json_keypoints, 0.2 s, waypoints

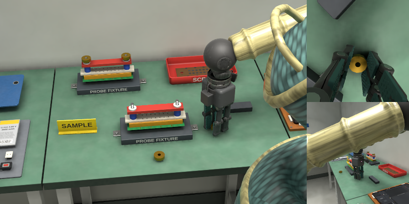R 579 -239 22, 0 0 -100, -100 0 0, 25. Camera -243 524 963, 66 -44 -61, -57 -82 -3
{"arm": {"points": [579.4, -239.5, 141.5, 601.7, -239.4, 21.5, 556.5, -239.4, 21.6]}}

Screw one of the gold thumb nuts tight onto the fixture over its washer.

{"arm": {"points": [578.9, -239.7, 152.1, 598.5, -239.7, 32.0, 558.9, -239.7, 32.1]}}
